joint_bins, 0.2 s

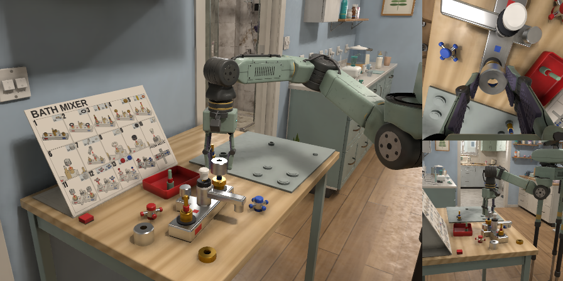R joints 52 107 -80 110 109 -93 139, 674 43 117, 1 0 -100, 98 19 1, 45. Torso joints 601. Base. Camera 366 866 495, 35 -87 -34, -93 -38 0

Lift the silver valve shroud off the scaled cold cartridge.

134 133 135 121 135 121 127 76 127 128 128 128
